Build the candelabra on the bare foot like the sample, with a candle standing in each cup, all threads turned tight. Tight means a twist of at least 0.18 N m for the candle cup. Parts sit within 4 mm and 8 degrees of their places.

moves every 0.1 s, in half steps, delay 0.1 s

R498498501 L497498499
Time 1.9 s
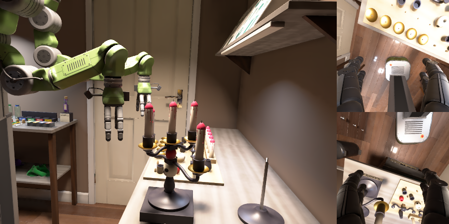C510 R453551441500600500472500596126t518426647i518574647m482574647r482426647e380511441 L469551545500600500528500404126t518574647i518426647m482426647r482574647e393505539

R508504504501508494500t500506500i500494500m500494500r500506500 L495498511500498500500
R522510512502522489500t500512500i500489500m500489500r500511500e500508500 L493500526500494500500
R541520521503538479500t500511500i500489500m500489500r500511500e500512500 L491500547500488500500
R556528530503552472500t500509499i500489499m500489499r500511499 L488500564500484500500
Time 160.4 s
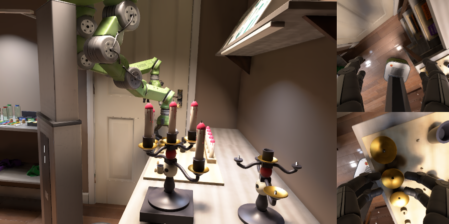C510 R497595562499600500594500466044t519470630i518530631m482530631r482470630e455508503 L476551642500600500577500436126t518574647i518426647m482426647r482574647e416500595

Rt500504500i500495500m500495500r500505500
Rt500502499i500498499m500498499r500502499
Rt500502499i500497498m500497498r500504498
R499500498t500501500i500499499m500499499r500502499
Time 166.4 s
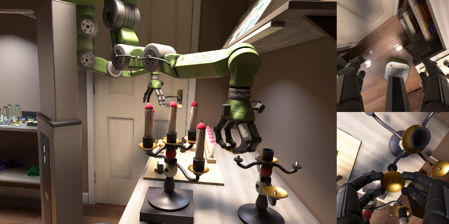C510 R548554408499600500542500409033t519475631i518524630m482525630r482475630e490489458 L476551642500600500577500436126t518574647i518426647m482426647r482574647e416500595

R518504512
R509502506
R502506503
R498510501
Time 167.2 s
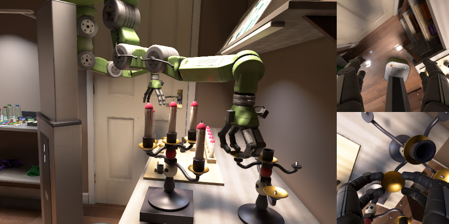C510 R552558410500600500542500409033t519475631i518524630m482525630r482475630e492490459 L477551642500600500577500436126t518574647i518426647m482426647r482574647e416500595

hold
hold
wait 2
Rt500502499m500498500
hold
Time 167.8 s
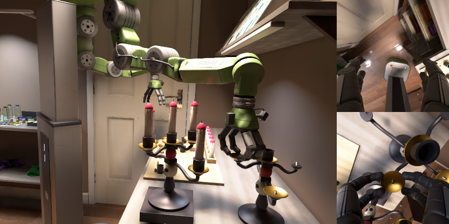C510 R552560410500600500542500409033t519475631i518524630m482525630r482475630e492490459 L477551642500600500577500436126t518574647i518426647m482426647r482574647e416500595

hold
Rt500501500i500499500m500499500r500501500
Rt500500501i500499500m500500499r500499500
Rt500499500i500501500m500501500
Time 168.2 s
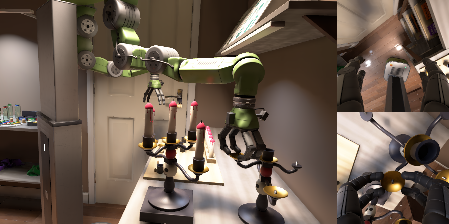C510 R552560410500600500542500409033t519476630i518525630m482525630r482475630e492490459 L477551642500600500577500436126t518574647i518426647m482426647r482574647e416500595

Rt500498500i500502500m500502500r500498500
Rt500497500i500503500m500503500r500497500
Rt500496500i500503500m500503500r500496500
Rt500494501i500506501m500505501r500494501
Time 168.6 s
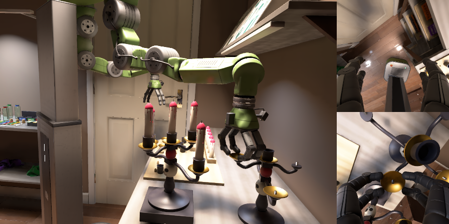C510 R552560410500600500542500409037t519474631i518526630m482527630r482473630e492490459 L477551642500600500577500436126t518574647i518426647m482426647r482574647e416500595

hold
hold
Rt500499500m500502500
Rm500501500
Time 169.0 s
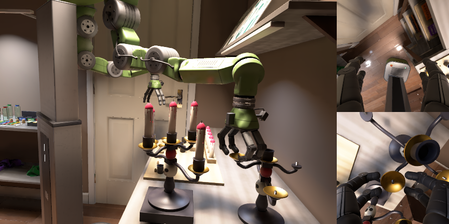C510 R552560410500600500542500409048t519468632i518532631m482532631r482468631e492490459 L477551642500600500577500436126t518574647i518426647m482426647r482574647e416500595

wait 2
R494484509
R492470524
R485464553500498500500
R483470582500496500500
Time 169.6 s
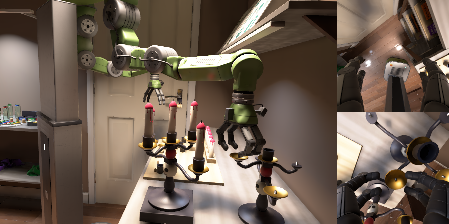C510 R551556413500600500542500409048t519468632i518532631m482532631r482468631e491490460 L477551642500600500577500436126t518574647i518426647m482426647r482574647e416500595

R488480607
R499486624
R509494629503502501500
R517500629503504501500
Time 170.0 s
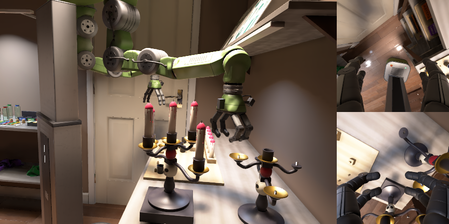C510 R550552435501600499544499410048t519468632i518532631m482532631r482468631e484491473 L476551642500600500577500436126t518574647i518426647m482426647r482574647e416500595

R517504629503504501500e486506551
R509506629503504501500e484520547 Le501500502
R498506629
R488506629501502502500
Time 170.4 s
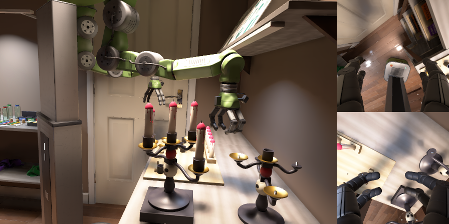C510 R553553461500600499541499409048t519468632i518532631m482532631r482468631e480493484 L477551642500600500577500436126t518574647i518426647m482426647r482574647e416500595

R479506630
R472508627
R465508627
R461508625
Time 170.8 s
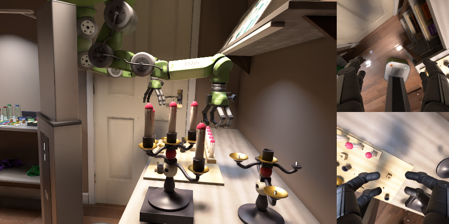C510 R549555487500600499540499409048t519468632i518532631m482532631r482468631e473494492 L476551642500600500577500436126t518574647i518426647m482426647r482574647e416500595

R457510623
R455510622
R452510622
R449512621
